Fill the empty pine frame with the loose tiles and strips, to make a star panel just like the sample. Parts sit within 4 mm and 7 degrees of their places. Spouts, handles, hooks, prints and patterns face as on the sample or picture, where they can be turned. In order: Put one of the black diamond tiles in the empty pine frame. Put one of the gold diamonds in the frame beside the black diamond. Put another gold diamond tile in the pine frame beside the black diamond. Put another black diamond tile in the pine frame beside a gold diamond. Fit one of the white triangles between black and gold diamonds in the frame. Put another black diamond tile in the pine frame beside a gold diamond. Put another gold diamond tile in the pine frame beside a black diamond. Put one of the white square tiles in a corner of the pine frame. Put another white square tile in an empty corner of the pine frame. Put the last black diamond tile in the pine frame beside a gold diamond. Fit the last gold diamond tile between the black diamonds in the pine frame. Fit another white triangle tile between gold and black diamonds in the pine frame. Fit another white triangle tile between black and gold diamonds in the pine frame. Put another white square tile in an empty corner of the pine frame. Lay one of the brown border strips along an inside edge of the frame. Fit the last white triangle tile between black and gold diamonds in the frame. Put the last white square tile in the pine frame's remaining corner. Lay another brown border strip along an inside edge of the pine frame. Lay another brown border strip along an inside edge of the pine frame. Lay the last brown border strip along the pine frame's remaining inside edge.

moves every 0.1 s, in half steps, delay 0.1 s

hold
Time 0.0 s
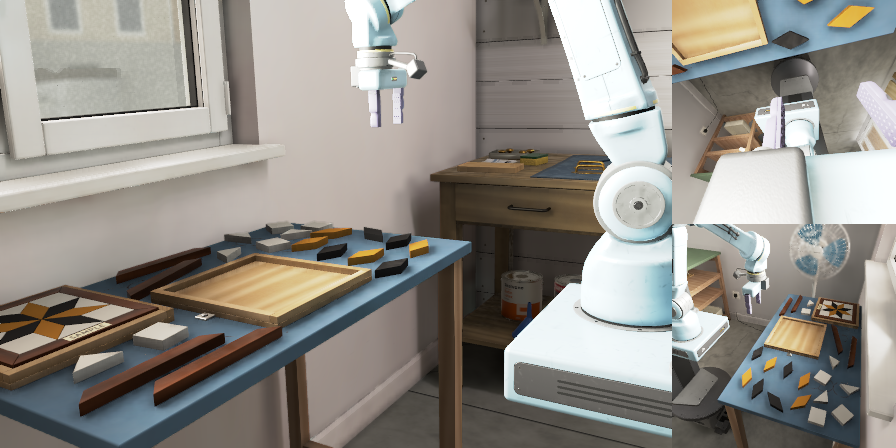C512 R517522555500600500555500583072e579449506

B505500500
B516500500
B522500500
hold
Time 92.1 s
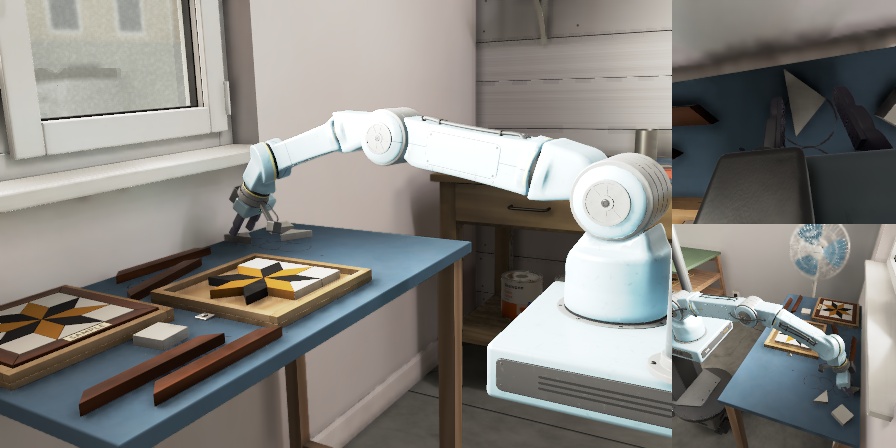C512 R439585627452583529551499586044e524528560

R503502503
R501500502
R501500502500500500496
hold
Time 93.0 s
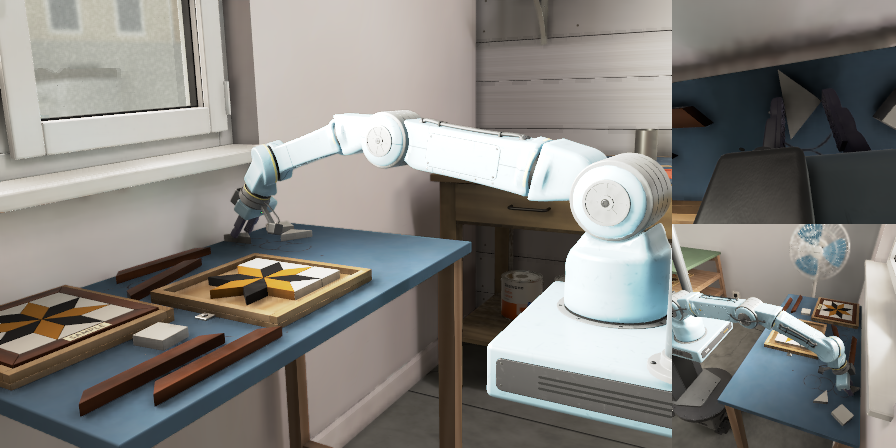C512 R439585627452583529551499586038e525528560

R499478498500502500500
R499464488500510500500
R499458473500522500500
R500462454500532500500
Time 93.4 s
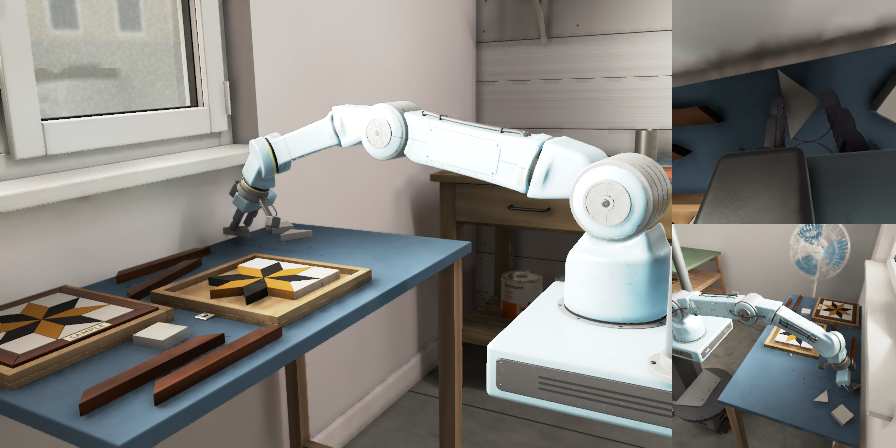C512 R439578624454583533558499582038e524520556

R500470440499536498500
R500484434499538498500
R502496433500538500500
R502500431500538500500
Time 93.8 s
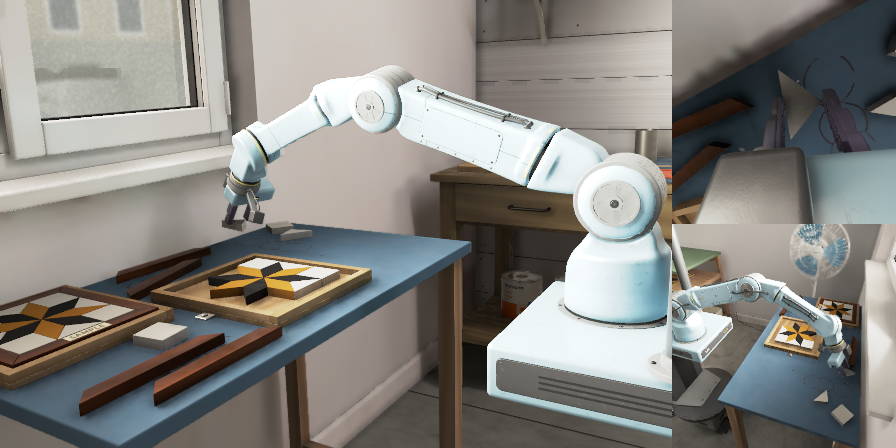C512 R439574610465583544578500562038e517508539

R502500431499538498500
R504502431499538498500
R504502431500538500500
R504500431500540500500
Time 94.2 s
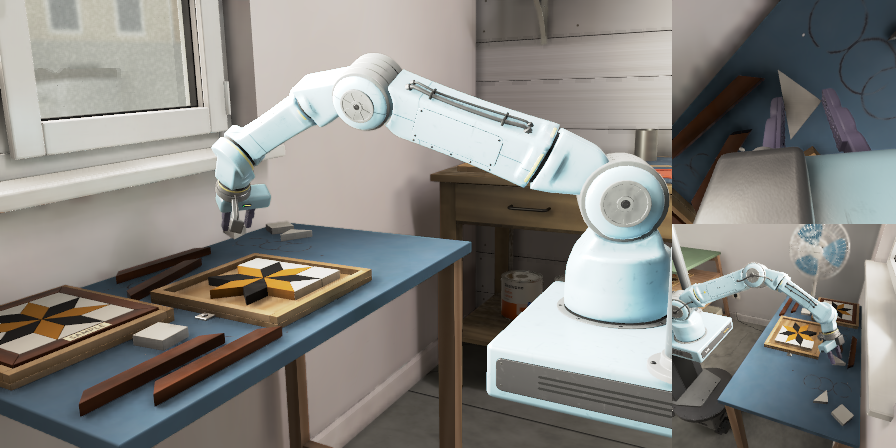C512 R440574595479582552593500537038e511506520

R504502431499540498500
R504504432499538498500
R506502430499538498500
R506502432499538498500
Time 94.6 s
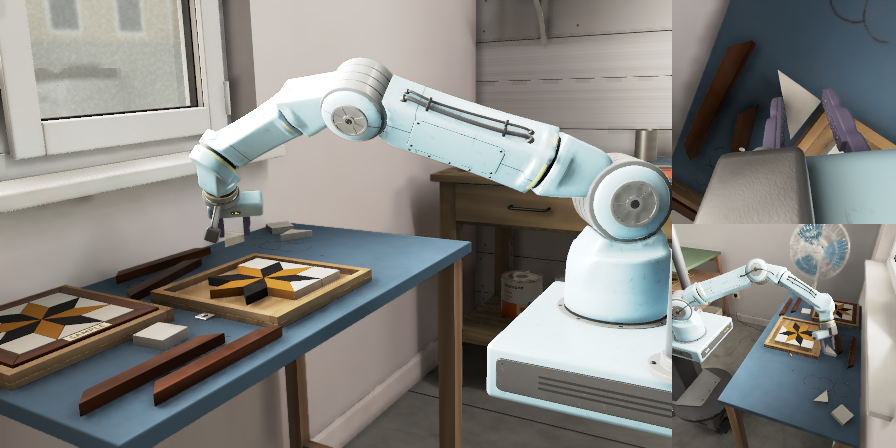C512 R441574580495583556600500508038e507509506

R506502432500538500500
R506500432500538500500
R508502431499538498500
R509502433499538498500
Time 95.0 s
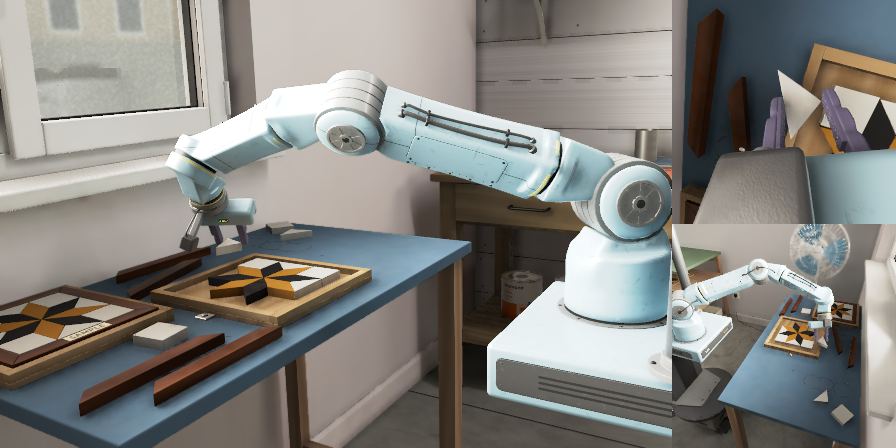C512 R442574565512583555598500479038e504514496

R509506433499540498500
R506508438500540500500
R508510452500536500500
R506510467500528500500
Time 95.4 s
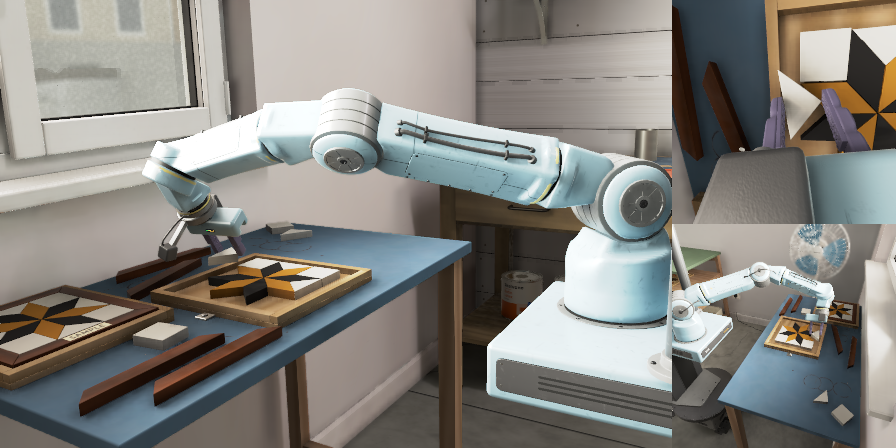C512 R444575552527582550587500451038e503520492

R503510482499518498500
R502508493
R501504498500502500500
hold
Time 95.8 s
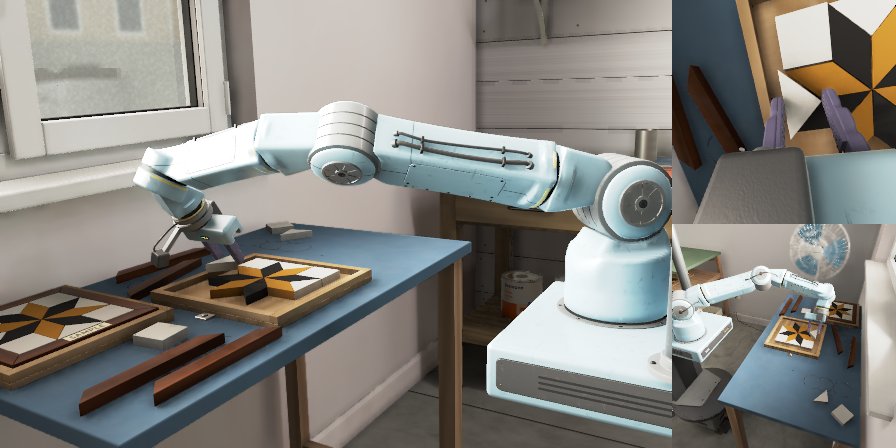C512 R445577550532582547583500444038e502523492

hold
hold
R499510498499500502500
R499518498
R501518498501500502500
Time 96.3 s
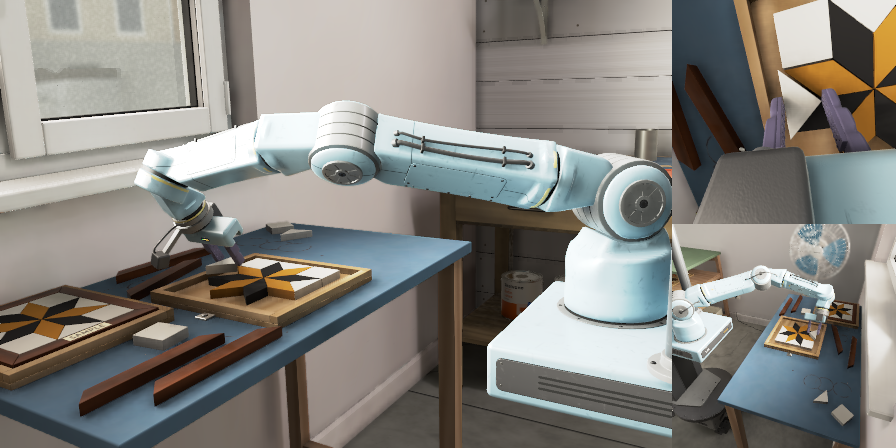C512 R445579549531583547583501444038e502523492

R504514499
R504508499
R502506499500500500510
R502504499500500500505
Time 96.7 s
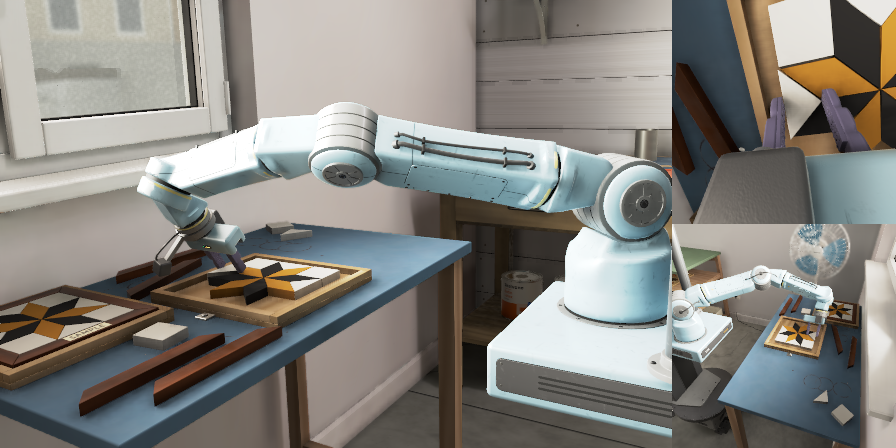C512 R445581549530583547583501444038e502523490

hold
hold
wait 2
R500494500
R499486504
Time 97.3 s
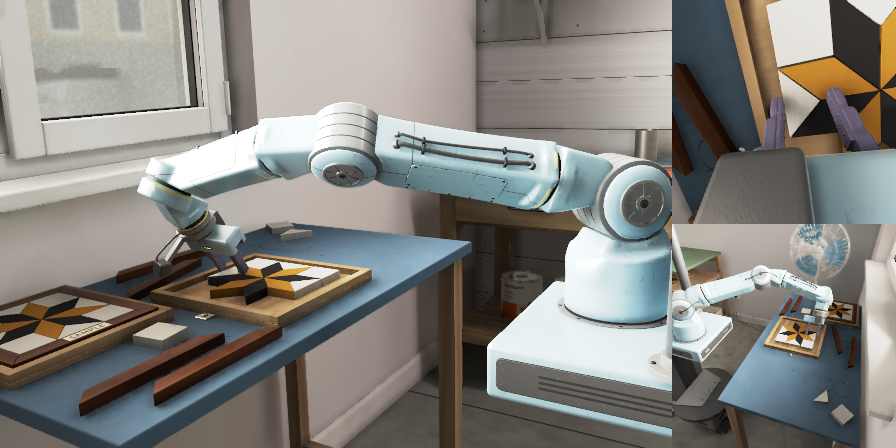C512 R445581549531583547583501444043e502523490

R501478518500492500500e502488501
R503476541502484499523e502484506
R504480565502478499500
R506486590502474499500
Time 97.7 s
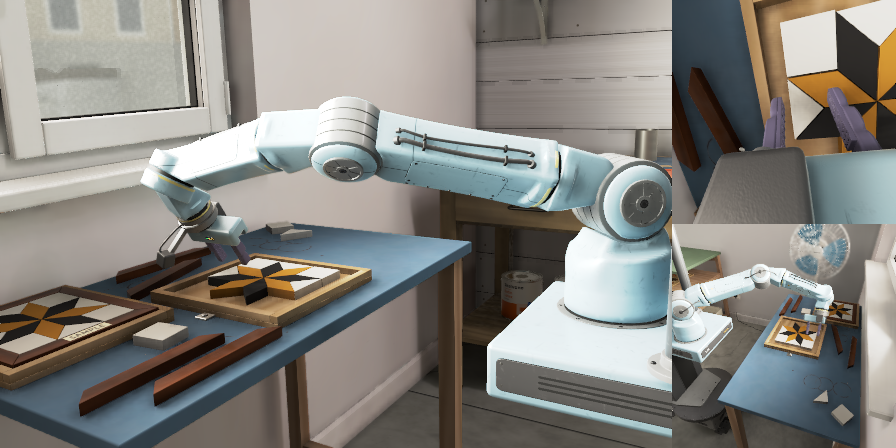C512 R446577555527582550587501451052e503519493

R509494601502472499500
R510498605502472499500
R509498607500474500500
R508500606502474499500
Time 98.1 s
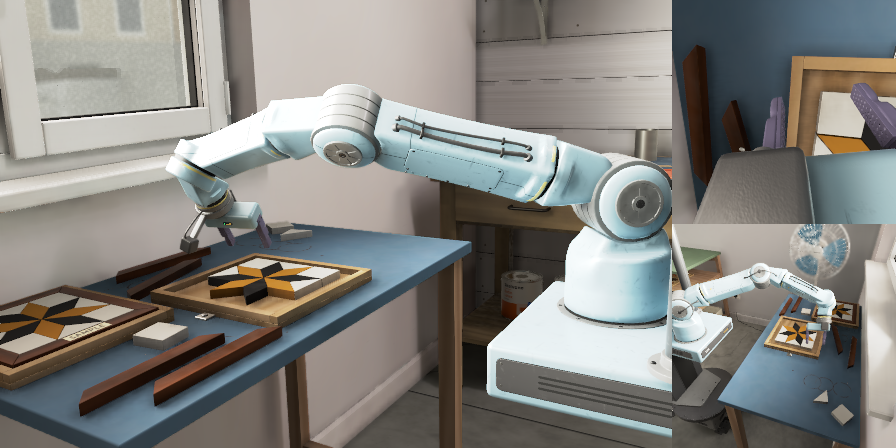C512 R448575578517582555595501470066e504516505

R510500605502472499500
R511500607502472499500
R513500608502474501500
R510500605502472501500
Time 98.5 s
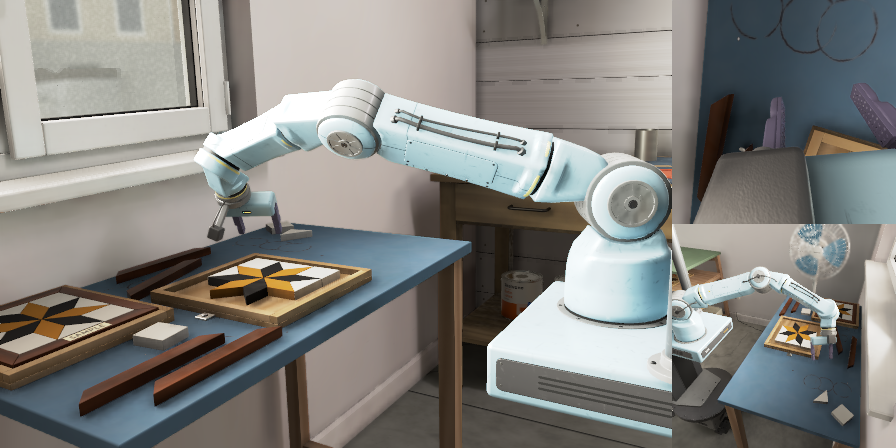C512 R450575601506581558600500490066e507516521

R512498605502472499500
R513500606502472499500
R513504606502474501500
R512506605501474502500
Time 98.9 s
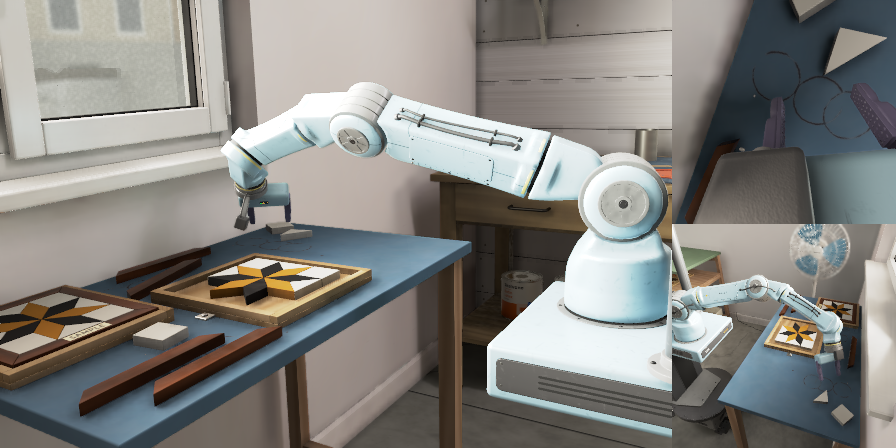C512 R453575624494580559599500511066e513520540

R512512594501472502500
R512518580502474501500
R508518552502478499500
R504518530500486500500
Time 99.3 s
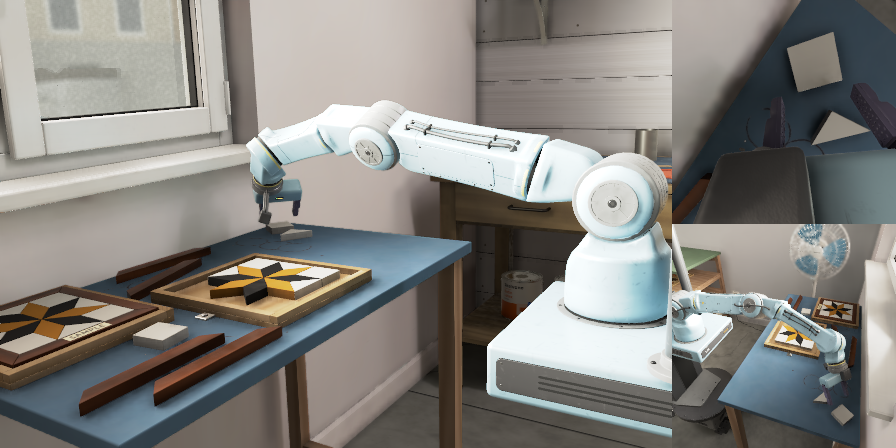C512 R456579644481580557595499532066e521529556

R501510512501494502500
hold
hold
hold
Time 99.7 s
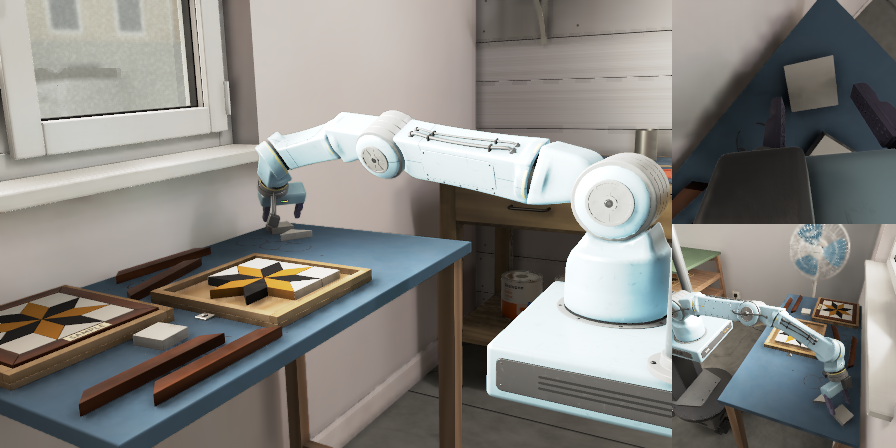C512 R456580646479579557594500534066e522530558

hold
hold
R500510500
R500520500501500498500
R500524500
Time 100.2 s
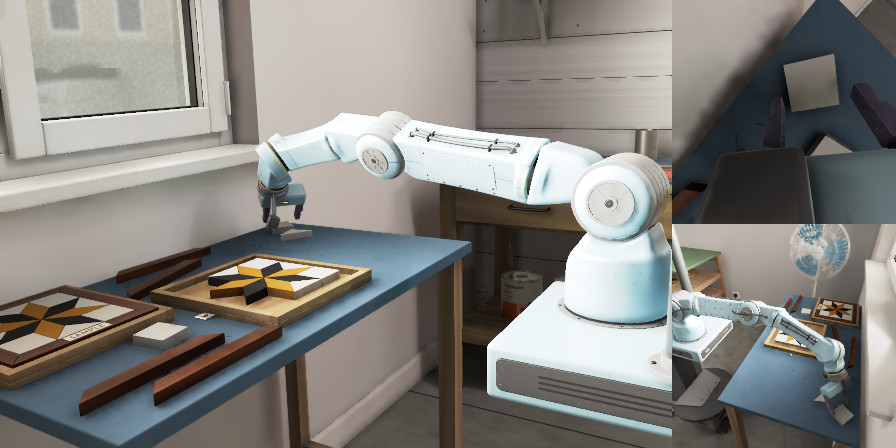C512 R456582646480579557594499534066e522532558

R502518499500500500486
R504510501
R504502501
R502500501
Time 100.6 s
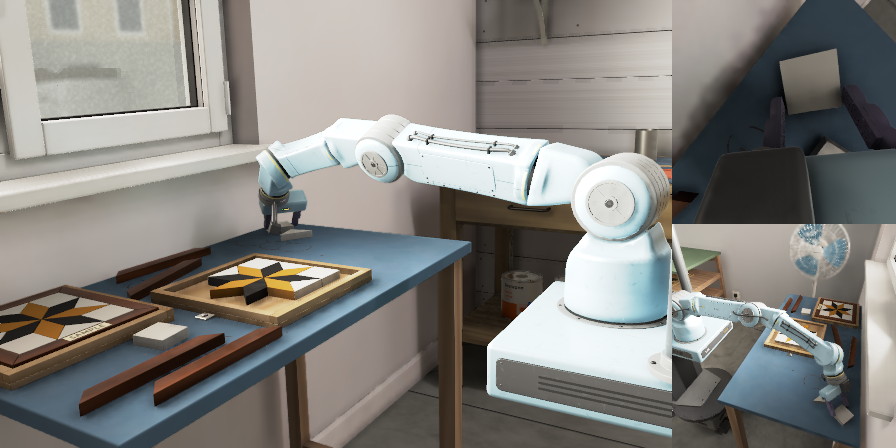C512 R457585646480579557594499534055e522532557

hold
hold
R500500500500500500496
hold
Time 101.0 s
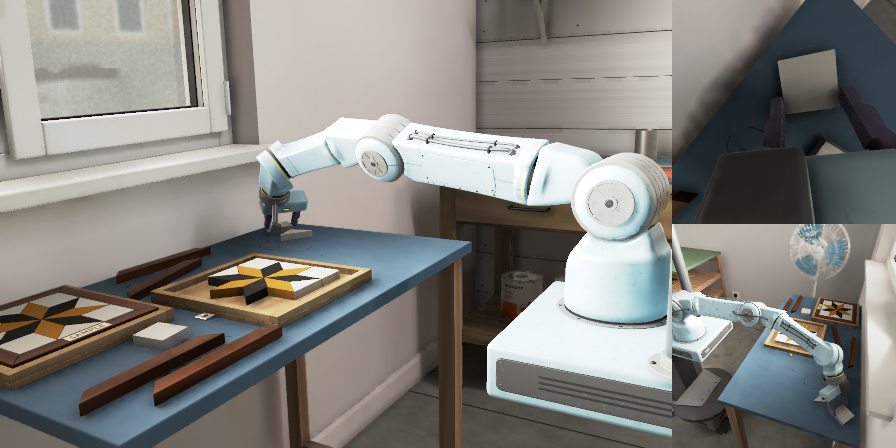C512 R457585646480579557594499534055e522532557

hold
R500492500
R500480500
R500468500
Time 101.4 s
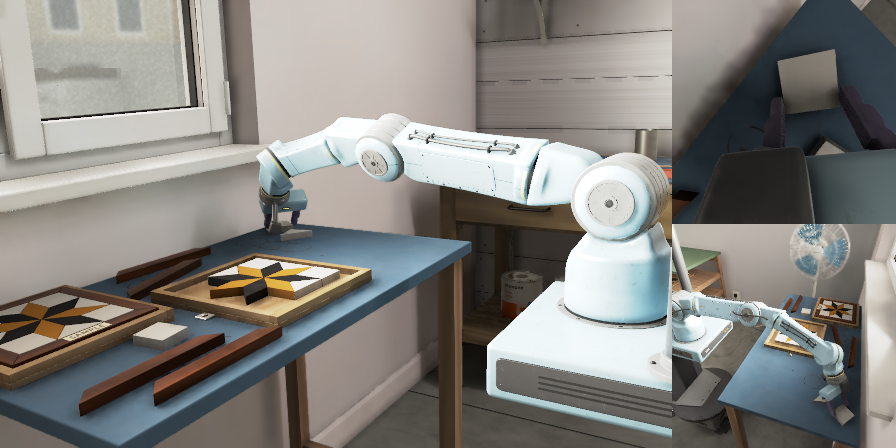C512 R457583646480579557594499534054e522531557

R501462498
R501466481500504500500
R500474461500512500500
R498482434500516500500
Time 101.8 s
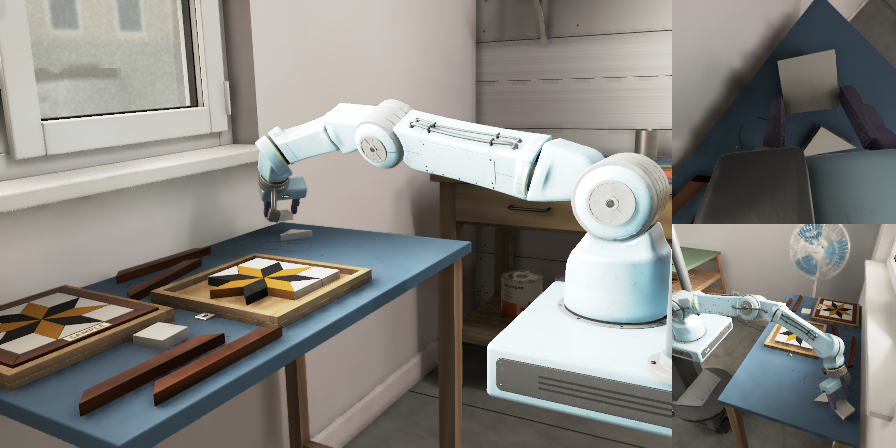C512 R457576642482579558595500531054e520523552

R501488415500520500500
R503492399500520500500
R504498393499520498500
R503500391499522498500
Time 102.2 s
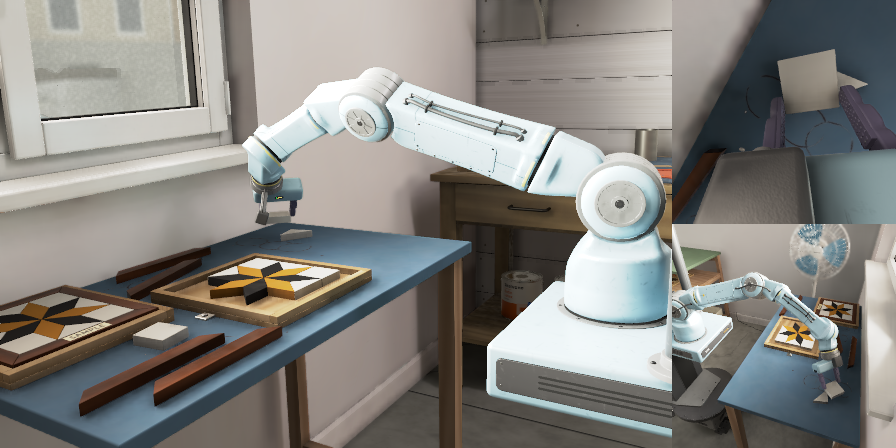C512 R457574621490579560599500516054e513509531

R501500392499522498500
R503502391499520498500
R503500391500520500500
R503502391500522500500
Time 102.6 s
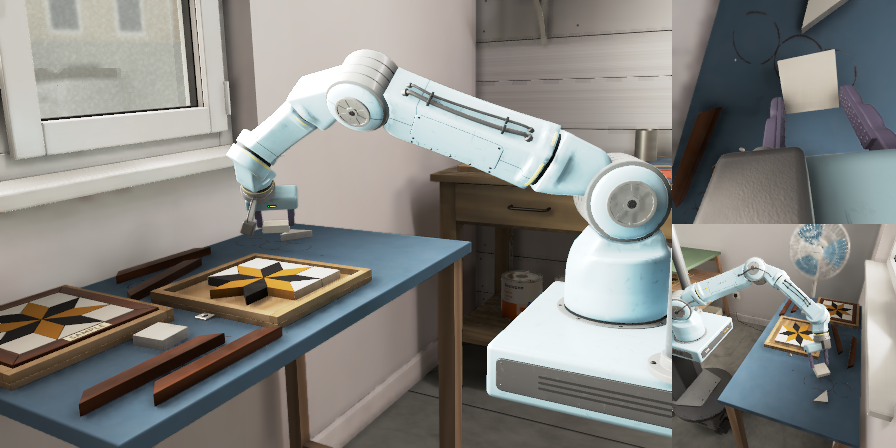C512 R458574597499579561600500501054e509504510

R503502391499522498500
R503500389499520498500e494504404
R503500389500520500500
R503502391500522500500
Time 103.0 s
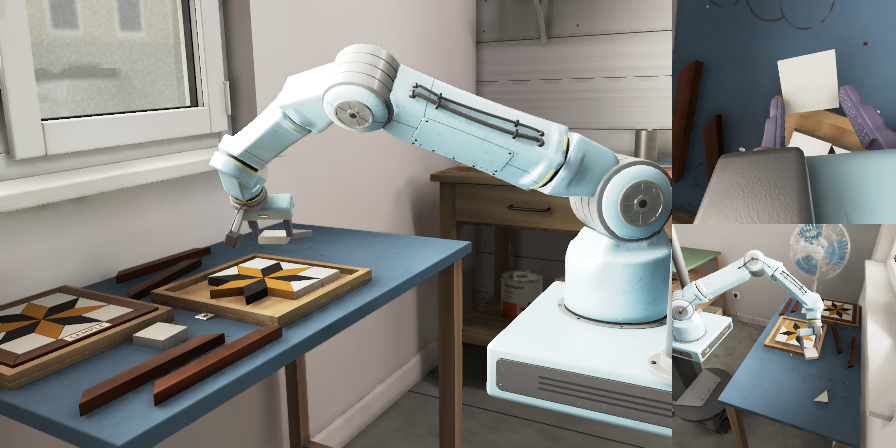C512 R459574574509579560599500485054e508504489

R505502391499522498500
R505502389499520498500
R503502389500520500500
R505502389500522500500
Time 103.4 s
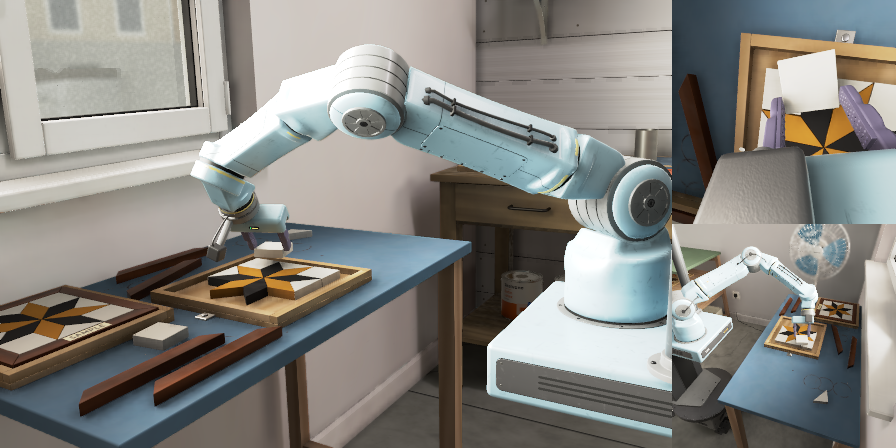C512 R460574550518580558595501470054e510505472

R505502391499522498500
R506502393499520498500
R504504393500520500500
R504508403500520500500
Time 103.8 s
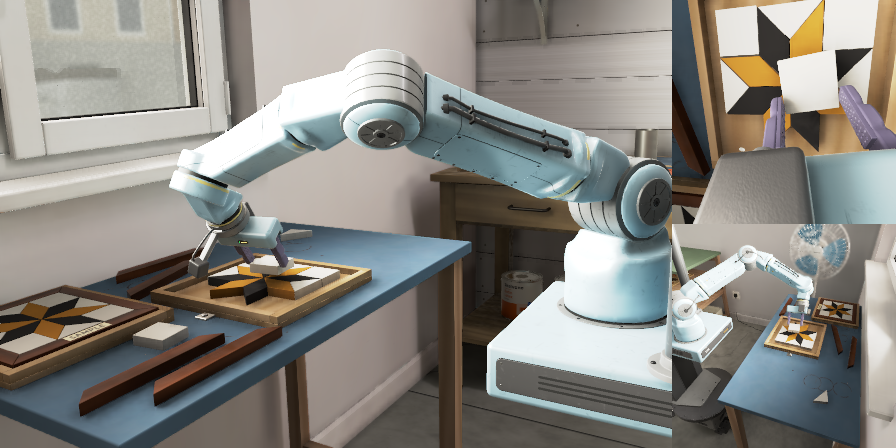C512 R461574526527579554589500455054e514507459

R504510418500520500500
R503512445500516500500
R503510466500510500500
R502506485498506499500
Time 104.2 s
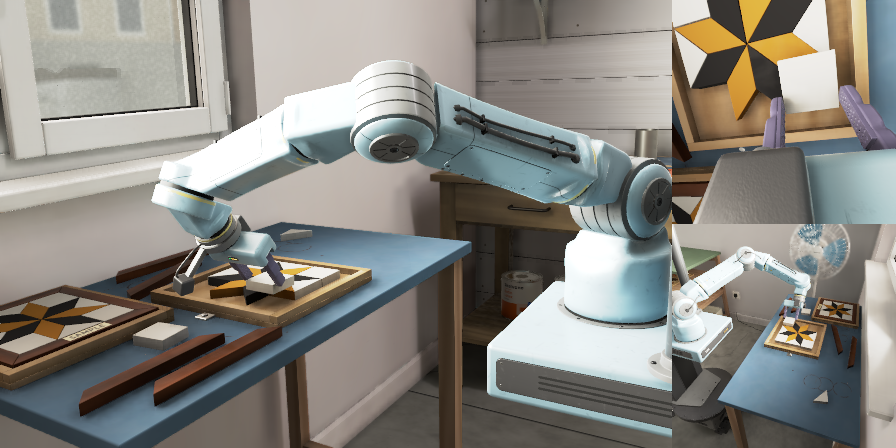C512 R462577513533579551583501445054e515511453

hold
R500502500500500500500
hold
hold
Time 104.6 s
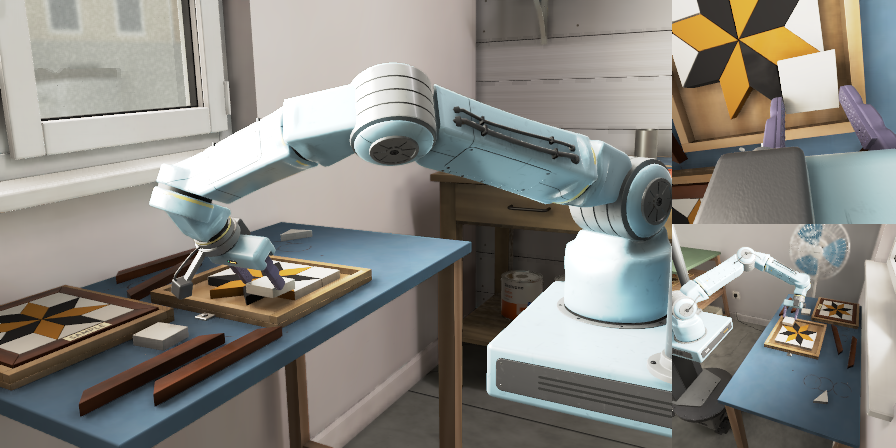C512 R462577512534580550583500444054e515511453

hold
R498510501
R496520501500498500500
R497520503
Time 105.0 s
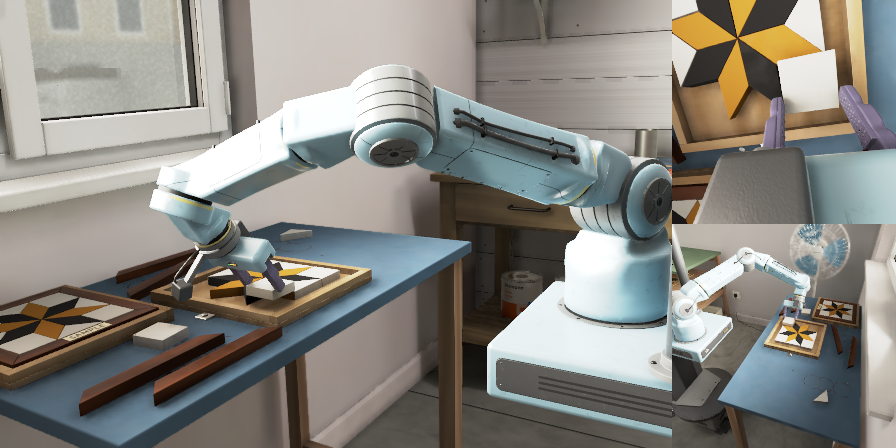C512 R462579512534580551583500444054e515512453

R497512505
R497508505
R499506502500500500510
R500504500500500500505
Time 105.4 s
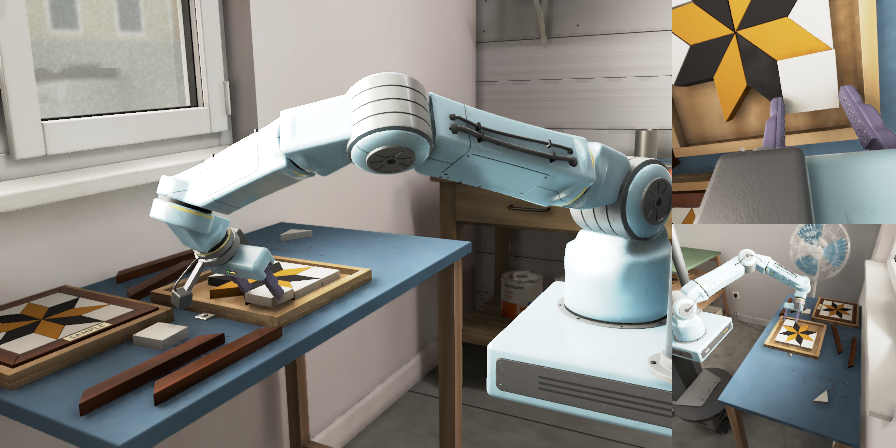C512 R461581513533580551583500445055e514514453

hold
hold
hold
hold
R500494500
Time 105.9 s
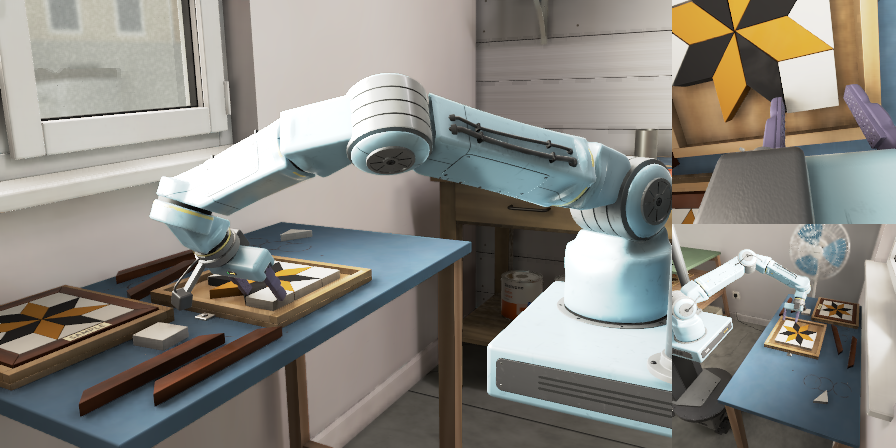C512 R461581513533580551583500445060e514514453

R499484496498500501500
R497476480491500507500
R493476458484500511476
R489480430477500515500
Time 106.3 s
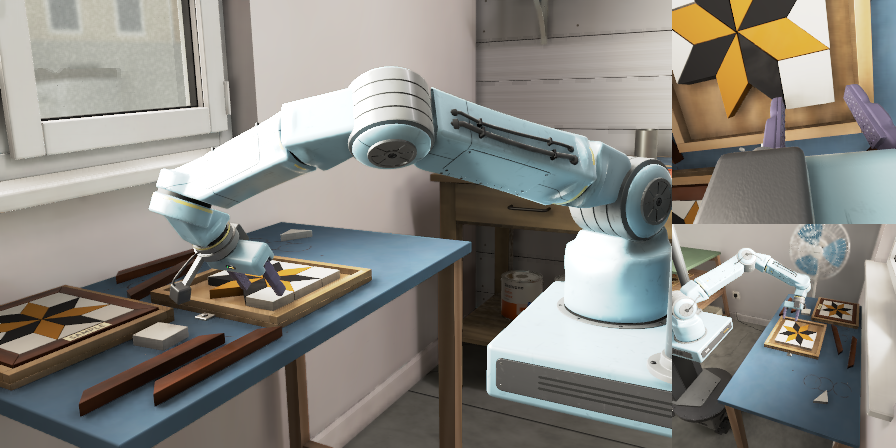C512 R461577508530584545583500445059e516508453

R485488409474500518500
R483494395472500518500
R482498391472500518500
R484502388472500518500
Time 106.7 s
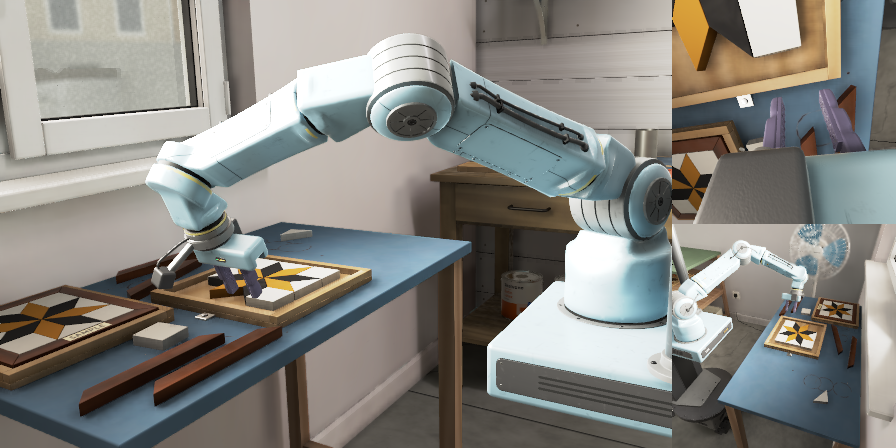C512 R458576489519594530583500445036e522501450

R485508392472500518500
R484516405472500518500e517492481
R486520419474500518500
R491524444479500514500
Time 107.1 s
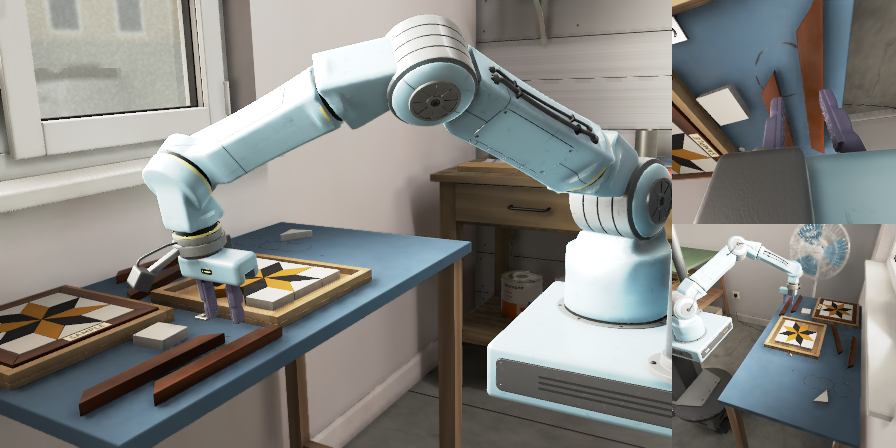C512 R454578467506599509583500444036e526499445

R495522468486500510500
R498514486493500504500
hold
hold
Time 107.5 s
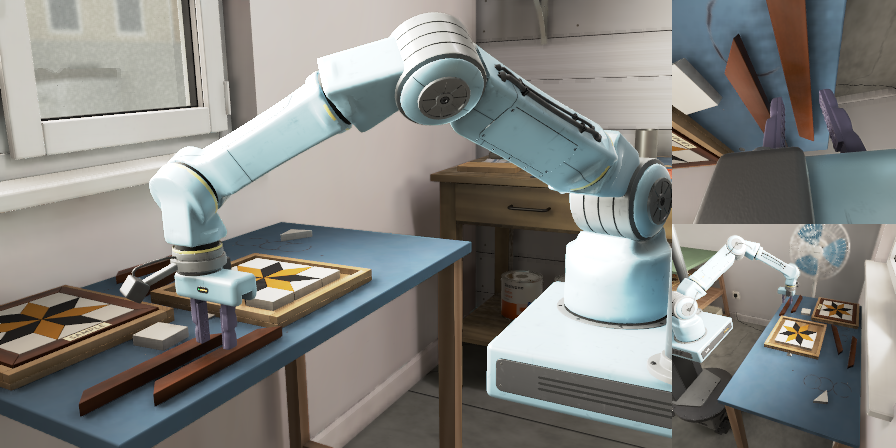C512 R453582461500600501583500444036e526498445

hold
hold
R501510502
R501520502
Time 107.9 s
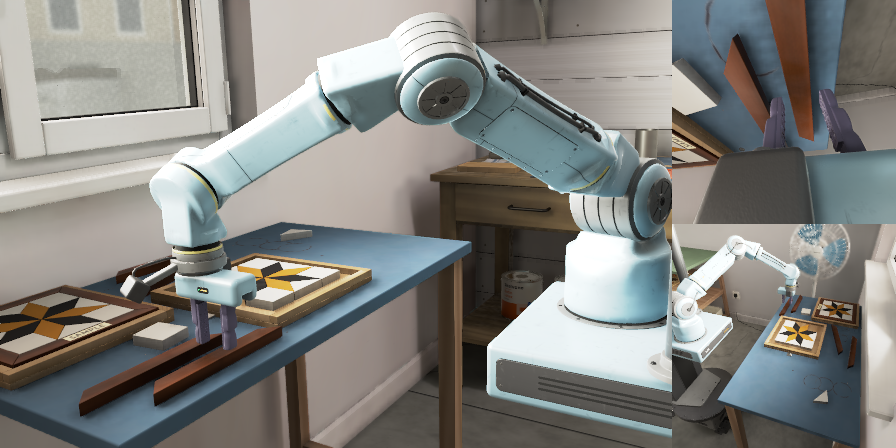C512 R453582461500600501583500444036e526499445

R500522500
R503516497498500501486
R503508497
R503502497
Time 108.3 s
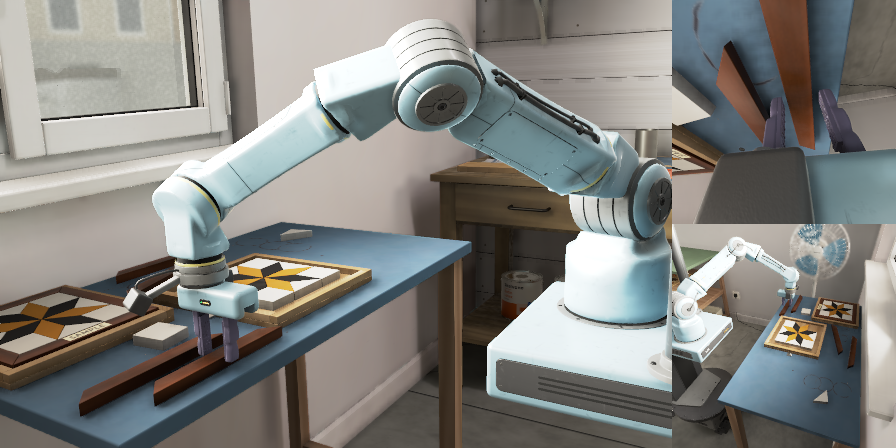C512 R454586461500600500583500444027e525500445

hold
R502500499500500500493
hold
hold
